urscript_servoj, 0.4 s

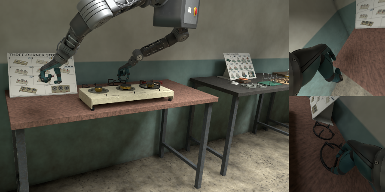R joints 15 56 -53 93 24 -32 43, 478 -326 80, -1 0 -100, 99 17 -1, 24, tips 15 19 124, 15 73 125, 6 43 68, -10 40 60. L joints 28 70 -62 106 21 -53 82, 486 399 177, 0 -1 -100, -92 -39 0, 18, tips 17 -24 106, 17 -71 107, 6 -43 74, -10 -40 66. Torso joints 588. Base. Camera -439 1311 490, 39 -88 -27, -90 -42 6
servoj([0.2698, 0.9827, -0.9302, 1.6238, 0.4156, -0.5514, 0.7470]) # right
rq_move(192) # right
set_thumb([0.015, 0.019, 0.124]) # right
set_index([0.015, 0.073, 0.125]) # right
set_middle([0.006, 0.043, 0.068]) # right
set_ring([-0.010, 0.040, 0.060]) # right
servoj([0.4890, 1.2229, -1.0841, 1.8560, 0.3663, -0.9180, 1.4281]) # left
rq_move(206) # left
set_thumb([0.017, -0.024, 0.106]) # left
set_index([0.017, -0.071, 0.107]) # left
set_middle([0.006, -0.043, 0.074]) # left
set_ring([-0.010, -0.040, 0.066]) # left
set_torso([0.588])
set_base([0.000, 0.000, 0.0000])

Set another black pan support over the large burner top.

servoj([0.2423, 1.1349, -0.8960, 1.9782, 0.3724, -0.7529, 0.9050]) # right
rq_move(231) # right
set_thumb([0.018, 0.048, 0.116]) # right
set_index([0.019, 0.044, 0.116]) # right
set_middle([0.006, 0.043, 0.065]) # right
set_ring([-0.010, 0.041, 0.057]) # right
servoj([0.4892, 1.2239, -1.0840, 1.8568, 0.3663, -0.9189, 1.4278]) # left
set_base([0.000, 0.000, -0.0001])
